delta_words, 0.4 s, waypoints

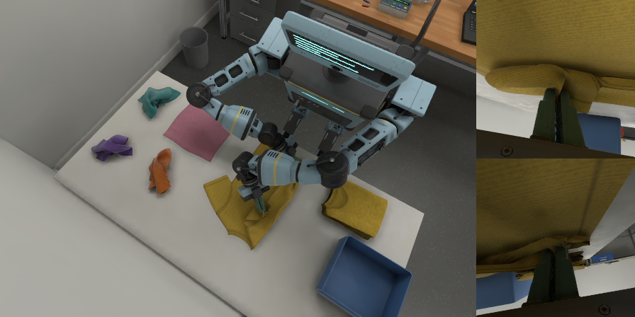R 268 1070 449, 68 59 -43, 53 0 85, 3. L 100 1061 260, 34 66 -66, 89 -1 45, 4. Base. Camera 1898, 1 91 41, 100 -1 0

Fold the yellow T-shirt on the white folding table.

R right 2 up 2 near 1 tipnear 2 tipright 3 close 1 L right 3 up 3 near 1 tipnear 3 tipright 2 close 4 B500500500
